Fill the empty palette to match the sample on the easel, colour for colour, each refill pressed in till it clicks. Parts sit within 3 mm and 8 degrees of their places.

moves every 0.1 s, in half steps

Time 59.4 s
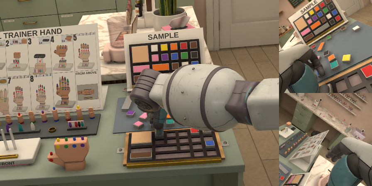C527 R511543602501600500400500499119t521486652i530630654m506630655e580553686 L499663508499599513508513401013t524465633i526418635m509446593e580592403

L491476511501506498500t501502503
L481478522498512499500t501500501
L469488541494518499500e446492553
L454494561491522500500t500499499e430492576
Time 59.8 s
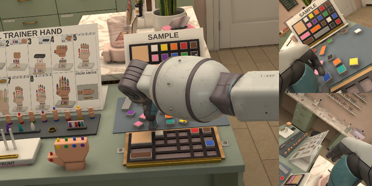C527 R511542601500600500400500499119t521486652i530630654m506630655e580553686 L494660514501599510498510401014t524466634i526418635m509446593e574591409

L440496578491522500500e420494598
L436502586491522500500e418498613
L439502580490524502500e426496614
L448502569489524504500
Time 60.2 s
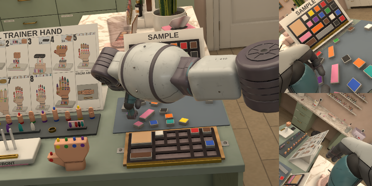C527 R511543602501600500400501499119t521486652i530630654m506630655e580553686 L481660531502600504480504402013t524465633i526418635m509446593e557590432

L464502548491518505500
L478506530494514504500
L491506511
L497502503497502501500
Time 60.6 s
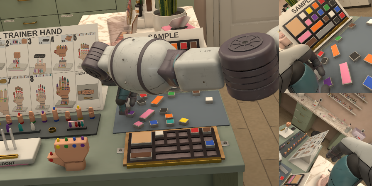C527 R511542602500600500400500499119t521486652i530630654m506630655e580553686 L476661537500600500472500404013t524465633i526418635m509446593e551590445

hold
hold
L503512508
L505522513
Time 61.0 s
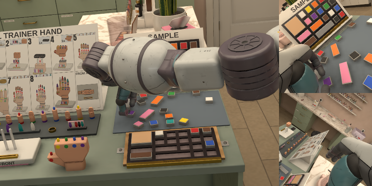C527 R511542602500600500400500499119t521486652i530630654m506630655e580553686 L477663538500600500472500404013t524465633i526418635m509446593e550590446

L504524511
L501516503
L500508500
hold
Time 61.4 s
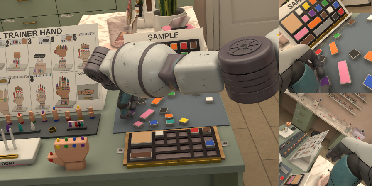C527 R511542602500600500400500499119t521486652i530630654m506630655e580553686 L477665538500600500472500404013t524465633i526418635m509446593e550593447

hold
Lt500499500i500502500
Lt500496500i501505500
hold
Li501505500
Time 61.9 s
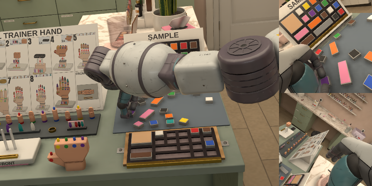C527 R511542602500600500400500499119t521486652i530630654m506630655e580553686 L477665538500600500472500404008t524462633i527422635m509446593e550593447

Lt500498500i500505500
Lt500503500i499500500
Lt500500499i500502499m500500499
Lm500501496
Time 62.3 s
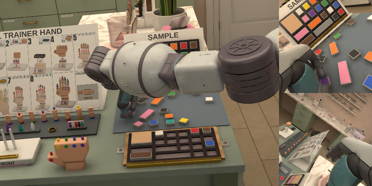C527 R511542602500600500400500499119t521486652i530630654m506630655e580553686 L477665538500600500472500404008t524463633i526424635m509446592e550593447

Lt500497499i500504499
L500492500m500500496
L501484498m500500496e501484492
L506470492502496501500m500500496
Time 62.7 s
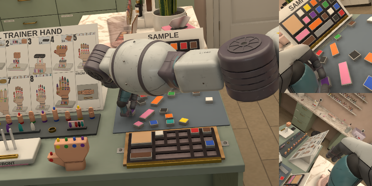C527 R511542602500600500400500499119t521486652i530630654m506630655e580553686 L477663538500600500472500404008t524463633i526424636m509446587e550591446

L512462481500492500500m500500497
L526470461500490500500m500499497
L539482445500488500500
L548494429501486498500e546490409
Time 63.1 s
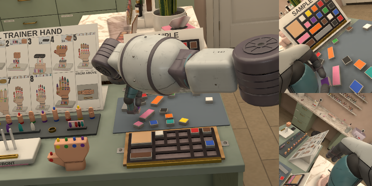C527 R511543602500600500400500499119t521486652i530630654m506630655e580553686 L484657529499600499480499402008t524463634i526424636m509445583e555588434

L552496420501486498500e554488406
L556498417501486498500e560490408
L555500419501486498500e564490412
L557504420501486498500e569494417
